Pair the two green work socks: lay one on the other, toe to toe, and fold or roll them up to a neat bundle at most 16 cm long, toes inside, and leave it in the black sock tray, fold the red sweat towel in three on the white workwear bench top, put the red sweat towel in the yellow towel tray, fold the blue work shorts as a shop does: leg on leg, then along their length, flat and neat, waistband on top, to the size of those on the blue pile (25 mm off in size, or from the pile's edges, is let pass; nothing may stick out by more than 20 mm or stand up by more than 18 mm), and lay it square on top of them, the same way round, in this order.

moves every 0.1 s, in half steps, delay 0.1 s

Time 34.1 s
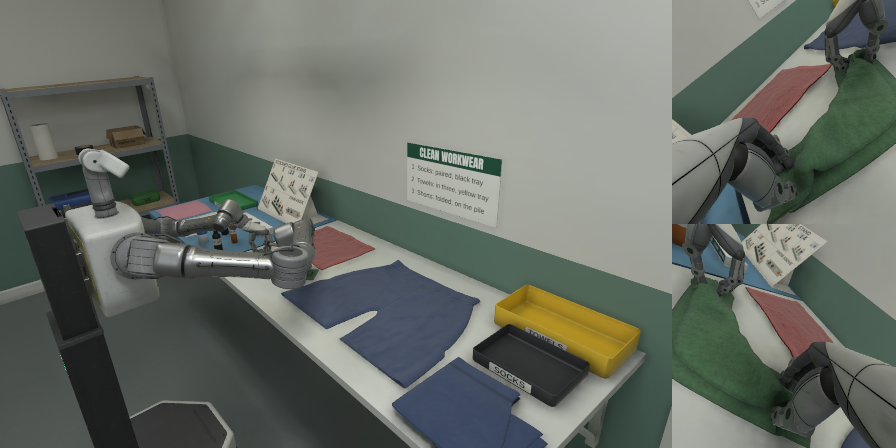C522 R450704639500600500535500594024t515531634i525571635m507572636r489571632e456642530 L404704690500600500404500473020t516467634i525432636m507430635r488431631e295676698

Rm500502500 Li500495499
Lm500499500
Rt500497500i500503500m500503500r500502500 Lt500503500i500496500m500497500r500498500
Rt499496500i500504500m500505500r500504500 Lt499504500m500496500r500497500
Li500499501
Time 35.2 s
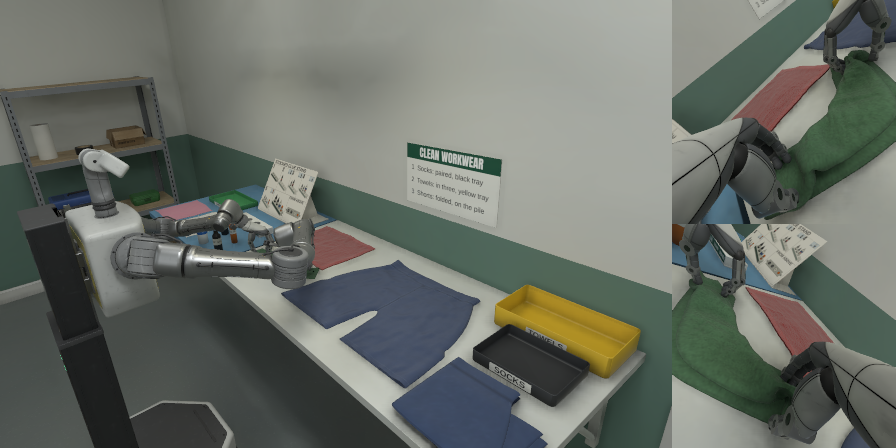C522 R450704639500600500535500594044t514521634i525581635m507581635r489582632e456642530 L404704690500600500404500473038t514476634i525422635m507422635r488422631e295676698

hold
Rt500497500i500502500m500503500r500503500 Lt500503500i500496500m500497500r500497500
Rt499496500i500503500m500504500r500504500 Li500495500r500496500
Ri500503500
hold
Rt500498500i500502500m500502500r500501500 Lt499503500i500497500m500497500r500498500
Rt499496499i500504500m500504500r500504500 Lt499504500i500496500m500496500r501497500
hold
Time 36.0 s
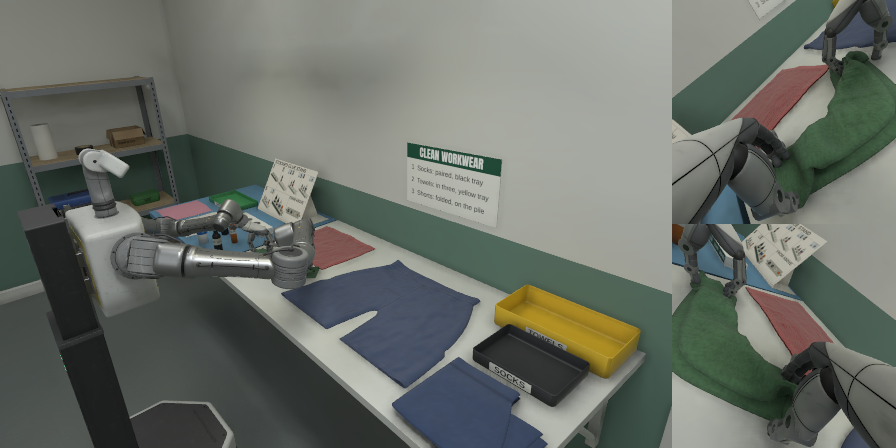C522 R450704639500600500535500594052t513517634i525585635m507585635r489586632e456642530 L404704690500600500404500473047t514480634i525416635m507418635r488417631e295676698

Rt500498500
Li500501500
Li500502500
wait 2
R498492498 L498492498i500501500
R498478498 L498478498
R498462500 L500460500
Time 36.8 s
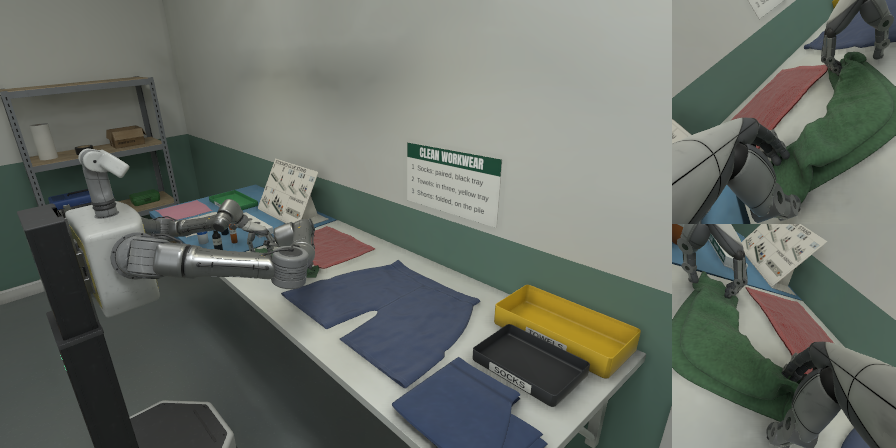C522 R450703639500600500535500594058t513514634i525588635m507588635r489589632e456641530 L404703690500600500404500473051t513482634i525416635m507416635r489416631e295675698

R498446500 L500446500
R500450500 L498452500
R500470498 L498472498
hold
hold
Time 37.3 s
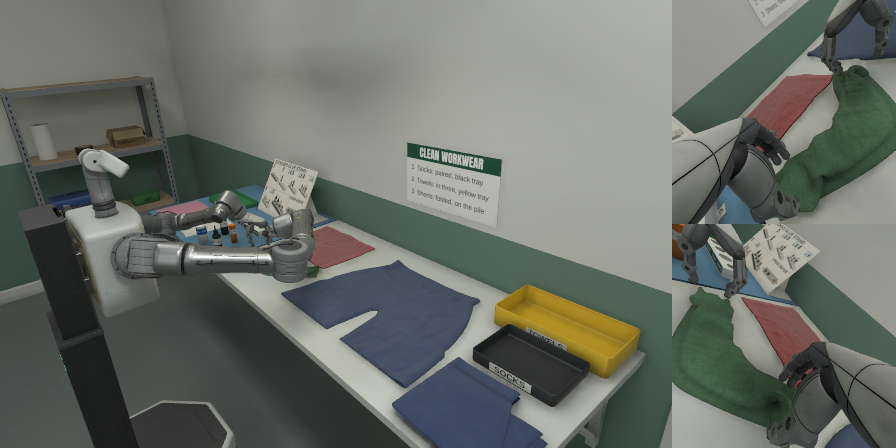C522 R450694639500600500535500594058t513514634i525588635m507588635r489589632e457636530 L404694690500600500404501473051t513482634i525416635m507416635r489416631e297671700

hold
R500494496t500499500i500501500m500501500 L498496498500504500500
R503488490500502500500i500502500r500501500 L498492500500510500500
R507476482500506500500t500498500m500502500r500502500 L498486502500518500500
R512466475500510500500r500501500 L496482504500524500500t500501500i500499500r500499500
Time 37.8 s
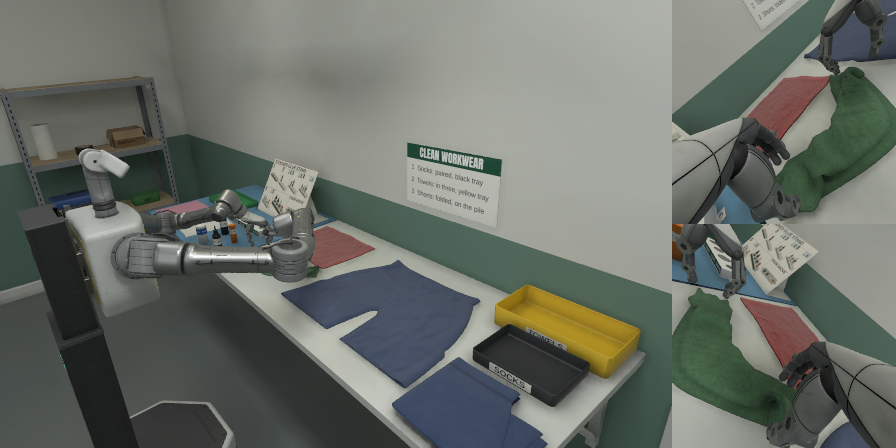C522 R451692637500600500537500593060t512513634i525589635m507589635r489590632e457635528 L404693690500600500402500480051t513482634i525416635m507416635r489416631e296669701

R516456469500512500500t499497500i500503500m500503500r500503500 L496478506500532500500
R518452463500514500500t500499500i500501500m500501500r500501500 L495478508500536500500m500499500
R519452459500514500500t499496500i500504500m500504500r500504500 L495478508500538500500
R519456459500512500500t500498500i500501500m500501500r500501500 L498480506500538500500t500501500i500499500r500499500
R519460457500512500500t499495500i500504500m500504500r500504500 L498484506500538500500
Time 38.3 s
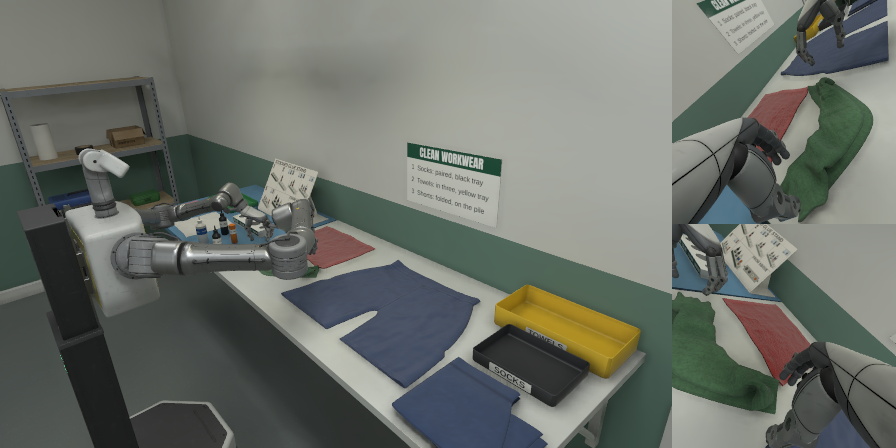C522 R456681628501600500547500588068t512509634i525593635m507593635r489594632e457628519 L403688692500600500401500511052t513483634i525415635m507415635r489415631e294661705

R519464457500512500500t500499500i500501500m500501500r500501500 L498492506498538500500
R519466455500512502500t499496500i500504500m500504500r500504500 L495494508498538500500
R519468453500512502500t500499500i500501500m500501500r500501500 L495496508500538500500
R519470453500512500500t499496500i500505500m500505500r500504500 L497498508500538500500
R517472451500512500500t500499500i500502500m500502500r500501500 L498498506500538500500
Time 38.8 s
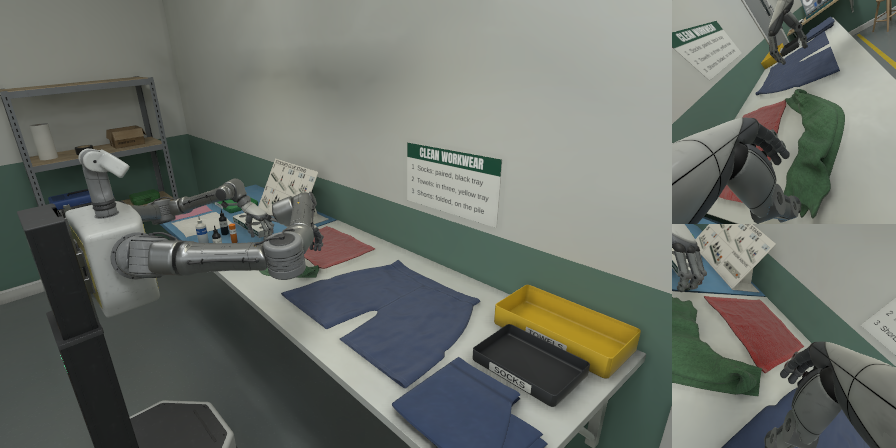C522 R461672617500600501556499583075t511506634i525596635m507597635r489597632e456622509 L403687694500600500410500544053t513484634i525414635m507415635r489414631e296656706

R515472449500510500500t499496499i500504500m500504500r500505500 L497500508500538500500
R515474449498510500500t500498499i500501500m500501500r500502500 L497498508500538500500
R515474447498510500500t499495500i500504500m500504500r500505500 L497500508500538500500
R513476447500510500500t500499500i500501500m500501500r500500499 L497500508500538500500
R514478443500510500500t499497500i500504500m500504500r500503500 L499502508500538500500
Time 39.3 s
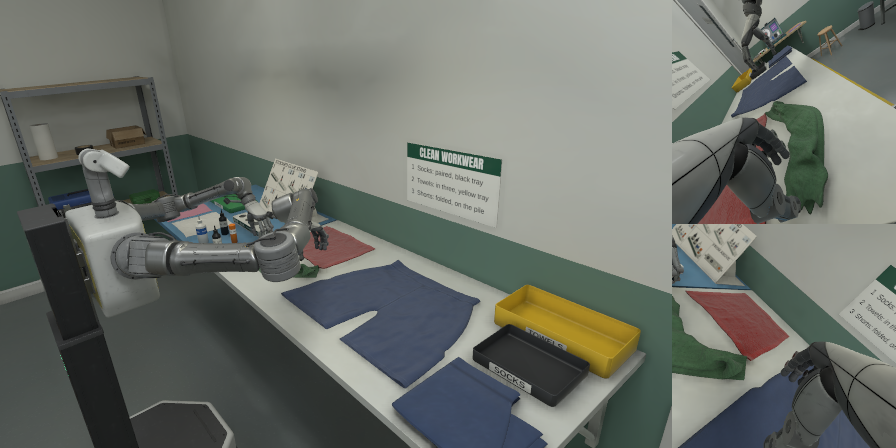C522 R466666604500600501564500577085t510500634i525601635m507601635r488602632e453617496 L403687696500600500430501572053t513484634i525414635m507415635r489414631e302654706

R514478443500512500500t500499500i500501500m500501500r500501500 L497502508500538500500
R512480443500510500500t499495500i500504500m500504500r500505500 L500504506502540502500
R512484443498510500500t500499500i499500500m499500500r500501500 L499504508502538502500
R512488445498508500500t499497500i500503500m499504500r500503500 L499504508500534500500
R509488450500508500500t500499500i500501500m500502500r500501500 L497504508500528500500
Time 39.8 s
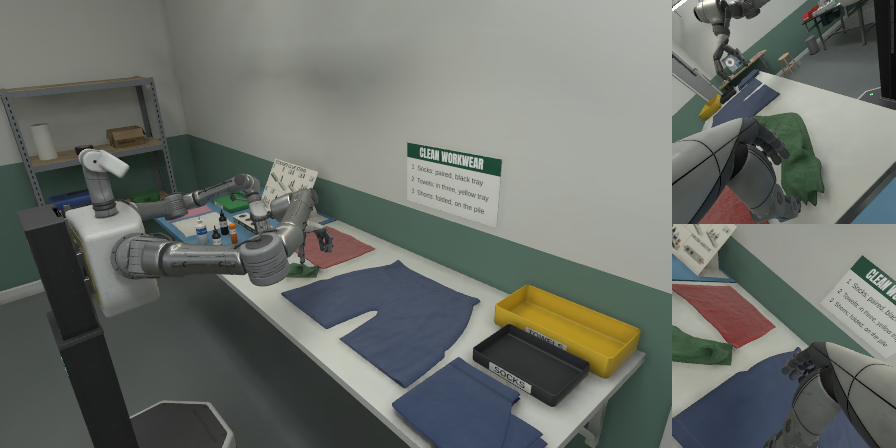C522 R469662589500600500570500571091t510497634i525604635m506604635r488605631e447612484 L403689698500600500458500591053t513484634i525414635m507415635r489414631e312652705

R506490464t499496500i500505500m500505500r500504500 L498504504500522500500
R501494478t499494499m500507500r500507500 L498502502502514500500
Ri500504500
R498498498i500504500
hold
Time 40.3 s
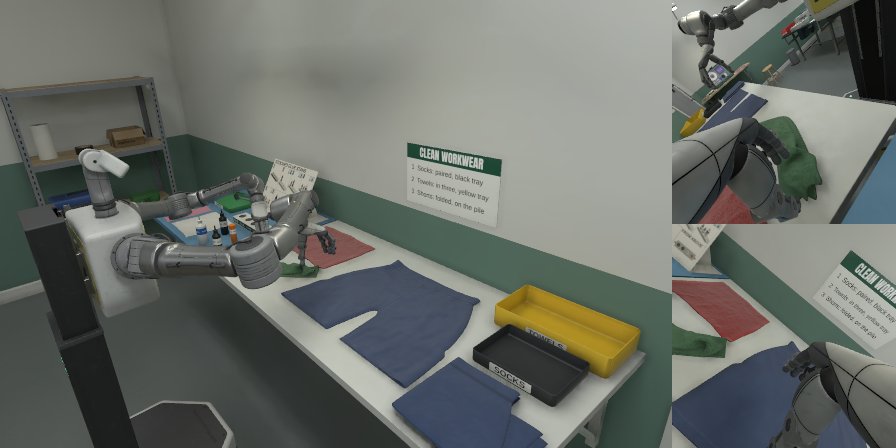C522 R471661584500600501572499569104t509491633i525612635m506612635r488613632e445610479 L403690699500600500468500595053t513484634i525414635m507415635r489414631e315651704

R498498500500502500500
hold
hold
L496504498
L496510494498498500500t500499500r500501500
